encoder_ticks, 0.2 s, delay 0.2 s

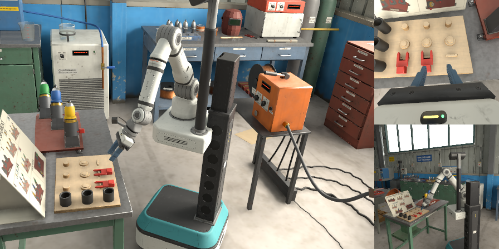R joints -85 33 118 -83 26 -56, 207 535 86, 46 35 -81, 60 -80 0, 50. Torso joints 486. Base. Camera -521 1813 999, 26 -85 -45, -94 -33 8
1085,2418,3396,1105,2340,1415,50,486,0,0,2048

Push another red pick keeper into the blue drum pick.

1023,2484,3365,982,2430,1594,50,486,0,0,2048
